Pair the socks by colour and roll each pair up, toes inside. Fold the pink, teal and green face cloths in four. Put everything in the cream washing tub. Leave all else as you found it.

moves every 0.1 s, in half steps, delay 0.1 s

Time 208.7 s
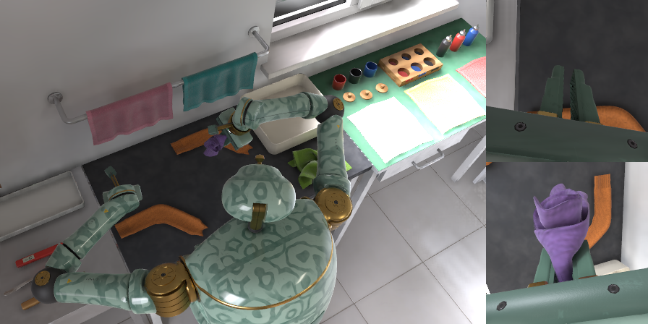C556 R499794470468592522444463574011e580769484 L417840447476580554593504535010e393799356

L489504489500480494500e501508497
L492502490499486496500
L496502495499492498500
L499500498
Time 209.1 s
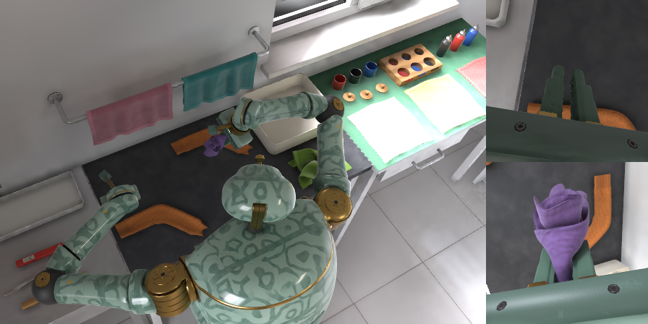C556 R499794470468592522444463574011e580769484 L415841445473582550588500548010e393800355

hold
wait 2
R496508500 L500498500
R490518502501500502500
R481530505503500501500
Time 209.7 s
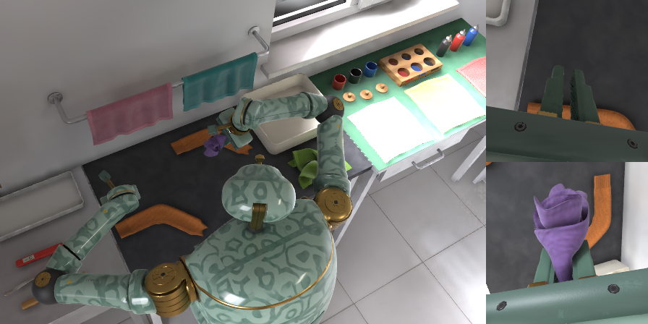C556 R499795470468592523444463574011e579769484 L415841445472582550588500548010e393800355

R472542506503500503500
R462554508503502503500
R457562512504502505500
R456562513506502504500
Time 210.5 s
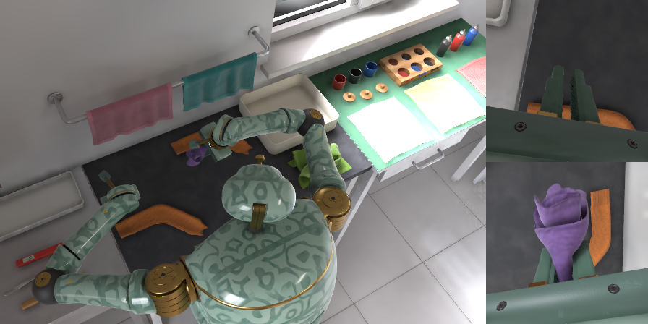C556 R483817475465590528447457573011e567788485 L415841445472582550588500548010e393800355

R436538529507502506500
R433536532
R433534532504500505500
R431534533505500507500
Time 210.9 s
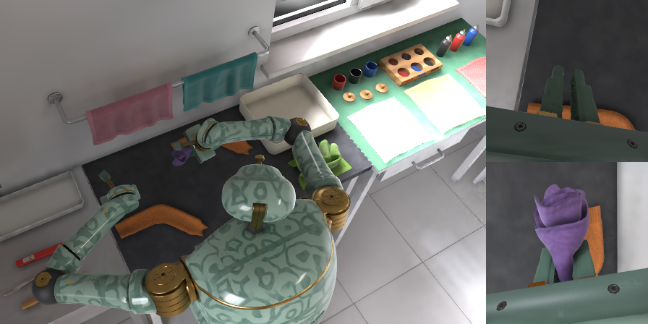C556 R470825481463588531449453572011e558796482 L415841445472582550588500548010e393800355

R431534533505500507500
R432534530506500504500
R435534531506502504500
R440534529504502505500
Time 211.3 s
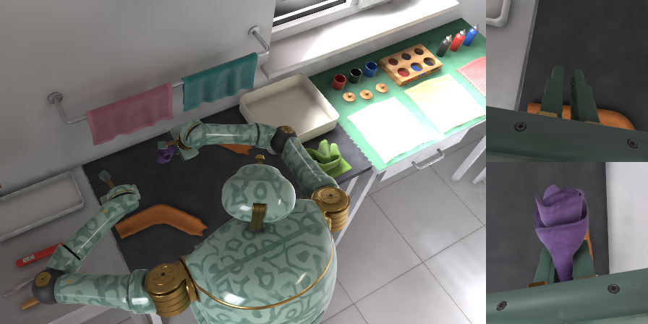C556 R455833488461586533450450571011e548802478 L415841445472582550588500548010e393800355

R444532528504500505500
R450532526
R459530522501500504500
R470528516
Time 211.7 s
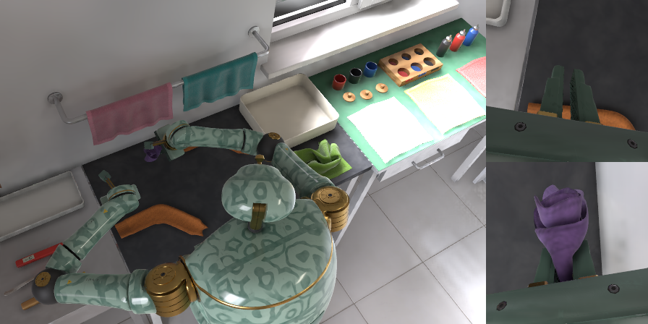C556 R444841493460585535451448570011e538805473 L415841445472582550588500548010e393800355

R478526510
R488526502
R496528495
R505528492
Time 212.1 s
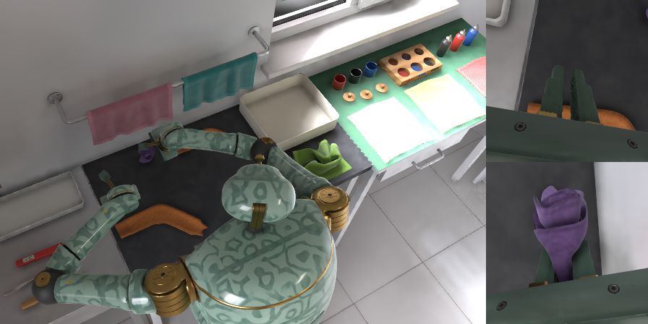C556 R439847496459584535451447570011e534807469 L414841445472582550588500548010e393800355

R508526488
R511526485
R511526483
R508522486
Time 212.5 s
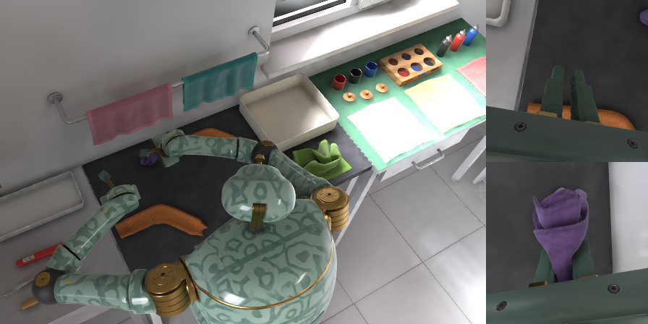C556 R440853494459584535451447570011e536810469 L414841445472582550588500548010e393800355

R506520489
R505516492
R504508494
R503502497
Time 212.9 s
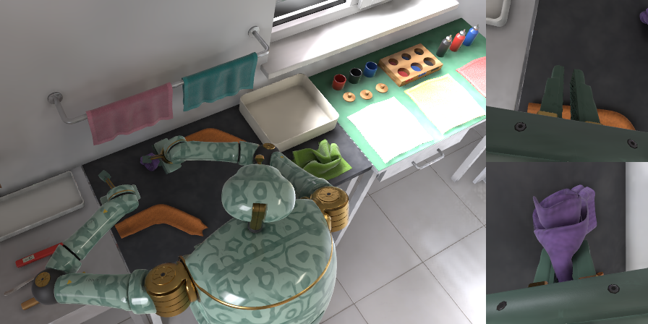C556 R441858491459584535451447570011e537813469 L414841445472582550588500548010e393800355

hold
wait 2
R500502500
R500504500500500500504
R500506500
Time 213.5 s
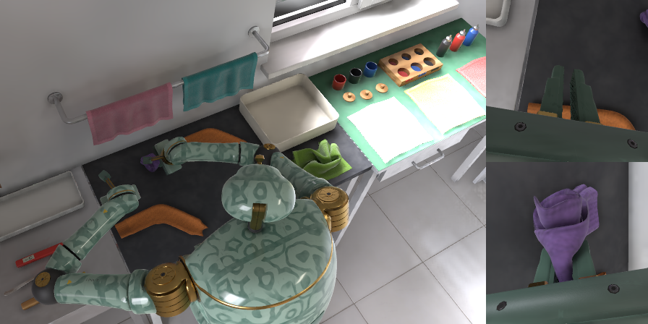C556 R442858491458584535451447570011e537814469 L415841445472582550588500548010e393800355

R499508503500500500510
R499500503500500500503
R499496503500500500503
R498494505
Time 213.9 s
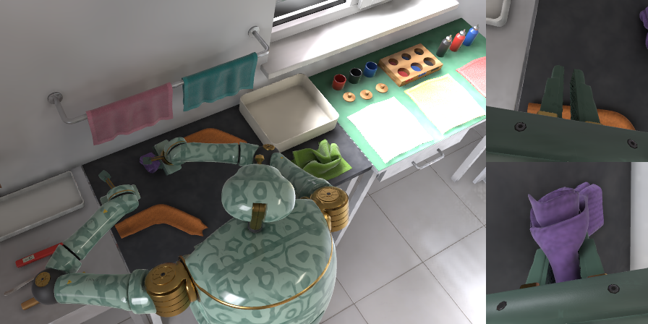C556 R441859491459584535451447570017e537814468 L414841445472582550588500548010e393800355

R498496505500500500512
R497494503
R497494503501500502509
R497492503
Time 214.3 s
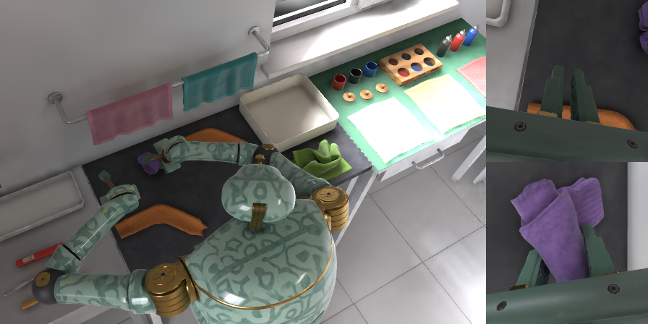C556 R441858492459584535451448570035e536813468 L414841445472582550588500548010e393800355

R501492502500500500508
R504488499
R505486496502500499504
R507482495
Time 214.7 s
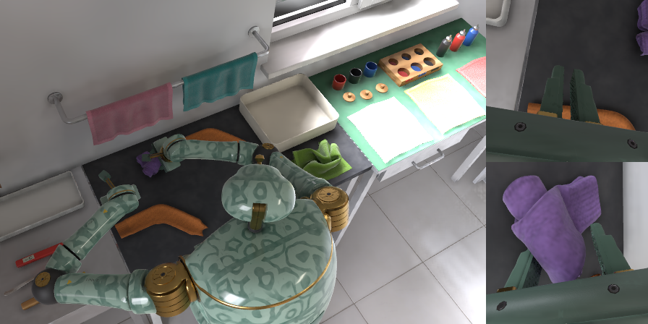C556 R440857493458584535451447570052e536812469 L414841445472582550588500548010e393800355

R508480493
R512478491
R514476491500500500503
R513474489
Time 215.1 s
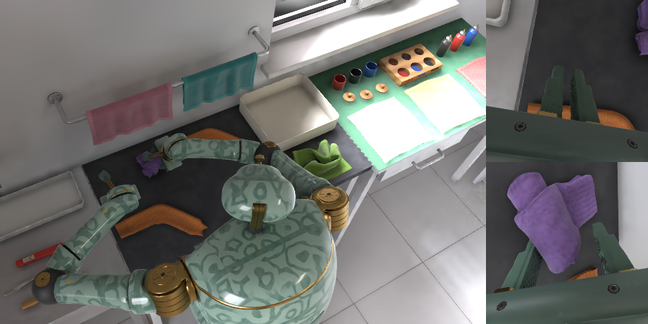C556 R442853491459584535451447569056e538812470 L414841445472582550588500548010e393800355

R511474489
R511476489
R512476491
R510480492
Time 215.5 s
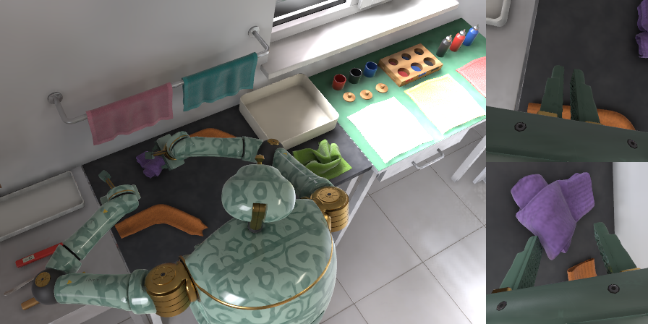C556 R445848489459584535451447569059e540810472 L414841445472582550588500548010e393800355

R508484493500500500503
R505492496
hold
hold
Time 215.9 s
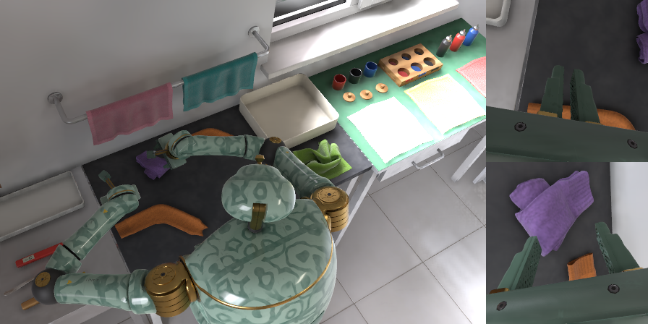C556 R446845488459584535451447569062e541809473 L414841445472582550588500548010e393800355

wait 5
R511496500497500499500 L505498502500500500504
R522494502496498495497 L510498505500500500505
R541490506493496492500 L517498511
R554488507489494489500 L523496515500500500511
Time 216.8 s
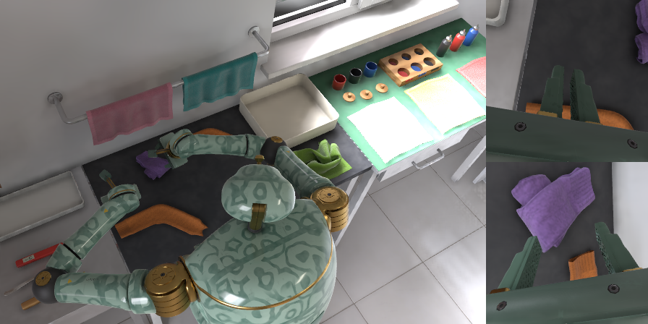C556 R448845488460585534450448570059e543809474 L415841445473582550588500548010e393801356

R570486510489492487500 L529496521
R580484512488490485497 L535496525500500500505
R584482513485490484500 L538496526
R584482513485490482500 L539494528501502502505
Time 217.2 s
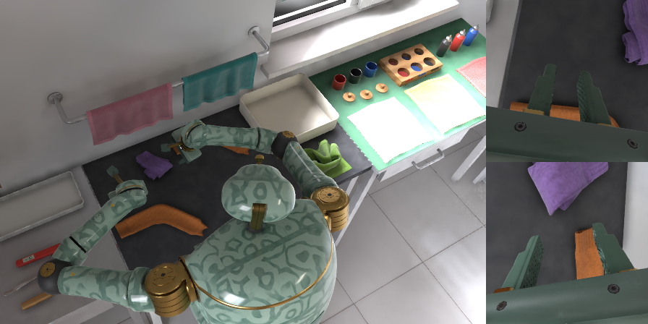C556 R462842490465590525443458570056e552807478 L421840449473582550588500548026e395802364

R580486514487490483500 L540496532
R577490516490490485497 L542498537500500500503
R572494520491490486500 L548500546
R564498523493490488500 L550500554
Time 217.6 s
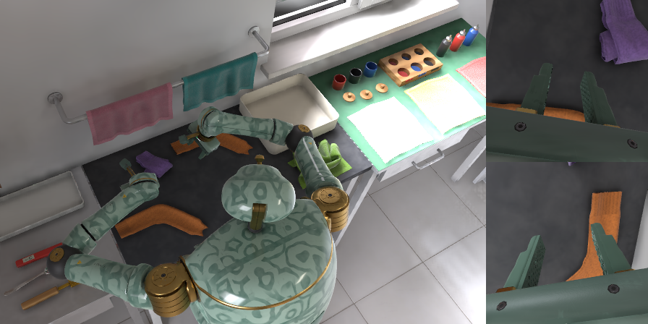C556 R478839493474596514434472569053e564803482 L429840456472582550588500548034e398803374

R561502526495490487500 L552502557
R558504527496490489497 L553502561500500500505
R556506528496490491500 L556502562
R556506528498490490500 L556500562
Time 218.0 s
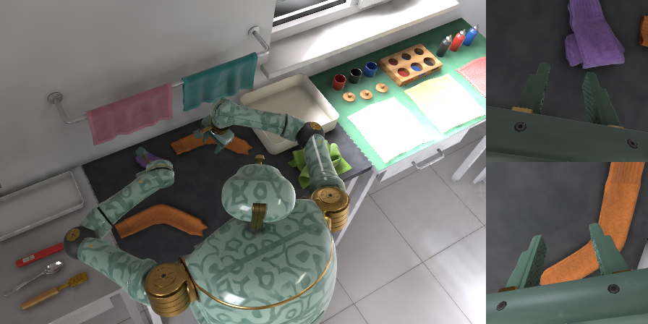C556 R491840498481598509427480565050e572801483 L440841468473582550588500548039e406805390

R558504527498488490500 L556500562
R556504528498488490497 L556502562503500501505
R556504528498490490500 L557502564
R555506526496490491500 L554502563
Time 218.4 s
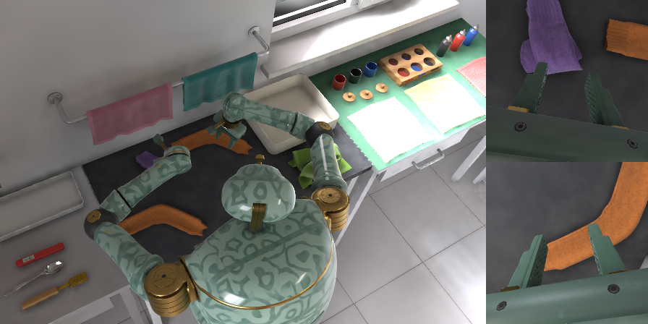C556 R503841504488599506421487559047e579800483 L452841482472582550588500548044e418805403

R550506524496490491500 L549504561
R545510521497490493500 L541506557
R535514519499492492500 L531512552
R527520513500494494500 L520518548502502499503
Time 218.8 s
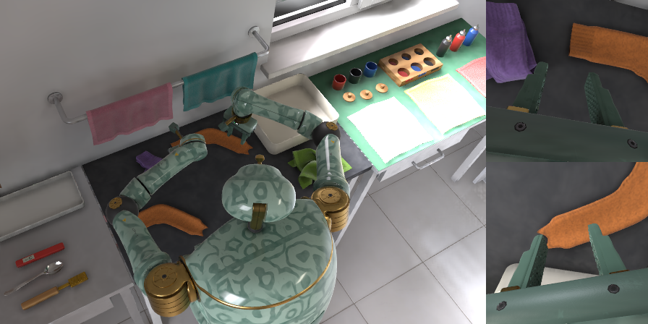C556 R513843510493600502416493553047e585800483 L462843495472582550588501548044e431805413

R516524509498494494500 L510522543
R509526507499496496500 L502526540
R505528507499496496500 L500528539
R507530506499496496500 L497528537
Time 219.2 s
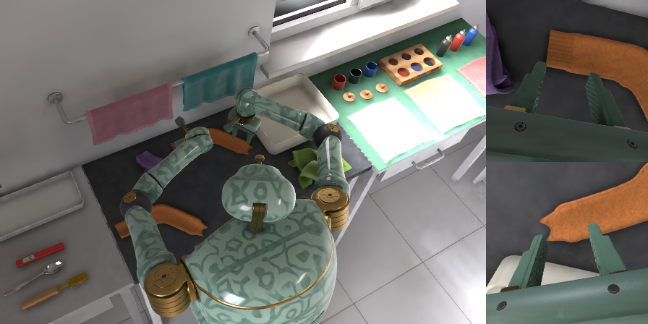C556 R517848512497600501413497550047e585802482 L465847504473582550588500548047e440806417

R506526504499496498500 L496524534
R503522503499496498500 L497522527
R503514501499496498500 L499516520
R501508502 L499510513
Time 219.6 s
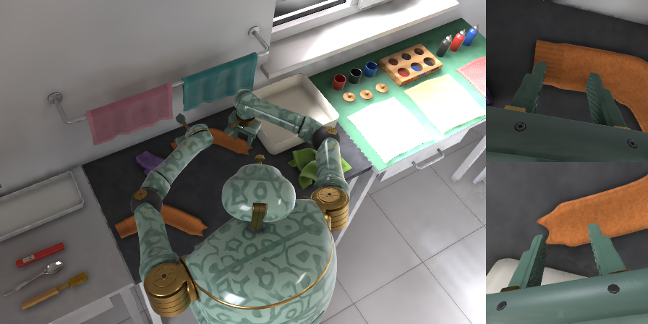C556 R518853513499600500412499547047e585804482 L465853511473582550588500548047e446806420

R501504502
hold
hold
R501498497
